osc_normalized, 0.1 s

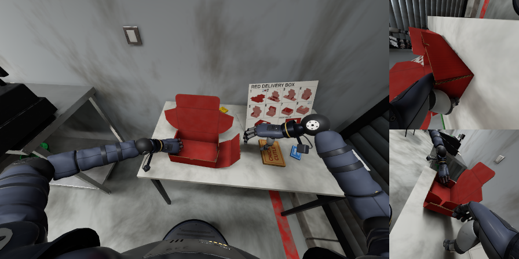R 480 -246 158, 5 11 -99, 41 90 12, 59, tips 15 11 124, 21 84 125, 4 85 125, -12 85 122, -28 86 109. L 536 144 24, 68 3 -73, 6 99 10, 4, tips 15 -42 122, 21 -61 123, 4 -61 124, -12 -60 121, -27 -63 109. Base. Camera 126 4 647, 66 4 -75, 6 -100 0

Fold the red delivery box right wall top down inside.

[0.000, 0.000, 0.000, 0.000, 0.000, 0.000, 0.21, 0.007, 0.085, -0.012, 0.000, -0.039, -0.006, 0.000, -0.023, -0.006, 0.000, 0.000, 0.000, 0.000, 0.000, 0.000, 0.000, 0.000, 0.000, 0.000, 0.000, 0.000, 1.00, 0.000, 0.000, 0.000, 0.000, 0.000, 0.000, 0.000, 0.000, 0.000, 0.000, 0.000, 0.000, 0.000, 0.000, 0.000, 0.000, 0.000, 0.000]
